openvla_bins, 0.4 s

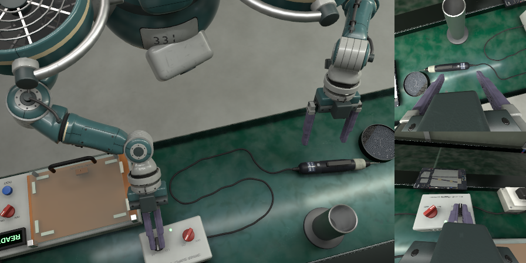R -89 247 827, 13 95 29, -99 16 -6, 9. L 297 16 865, 3 71 70, -100 7 -3, 80. Camera 937, 0 -39 -92

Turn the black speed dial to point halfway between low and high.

128 128 128 128 120 109 20 128 128 128 128 128 128 255
